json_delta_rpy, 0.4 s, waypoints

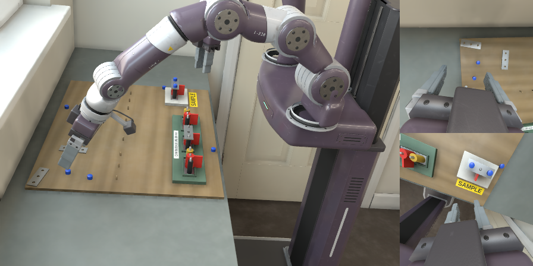R 304 -270 139, 2 4 -100, 53 -85 -2, 36. L 639 250 118, 40 -10 -91, -21 -98 1, 90. Base. Camera 448 1184 759, -9 -85 -52, -99 5 11

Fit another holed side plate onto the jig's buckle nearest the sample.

{"right": {"position": {"x": -16.0, "y": -97.7, "z": 6.8}, "rotation": {"roll": -1.9, "pitch": 1.7, "yaw": -12.1}}, "left": {"position": {"x": 86.3, "y": -29.0, "z": -27.0}, "rotation": {"roll": -1.2, "pitch": -5.6, "yaw": 1.8}}, "base": {"forward": 0.0, "left": -0.1, "turn_left": 0.0}}
